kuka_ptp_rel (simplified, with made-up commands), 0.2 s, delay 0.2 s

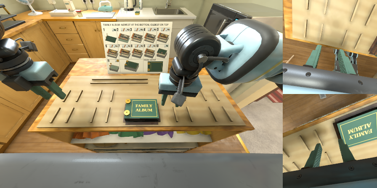R joints 118 34 -79 123 -81 99 98, 379 -110 135, -1 0 -100, 12 99 0, 42. L joints 138 69 -94 126 -73 98 -120, 383 307 175, 1 0 -100, 2 -100 0, 42. Torso joints 418. Base. Head 0 52. Camera 183 0 439, 62 0 -79, 0 -100 0

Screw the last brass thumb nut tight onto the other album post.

R: PTP_REL {A1 1.70, A2 2.29, A3 -0.76, A4 0.16, A5 1.33, A6 -0.26, A7 -1.93}
L: PTP_REL {A1 -0.10, A2 -0.04, A3 -0.07, A4 -0.01, A5 -0.08, A6 -0.08, A7 0.00}
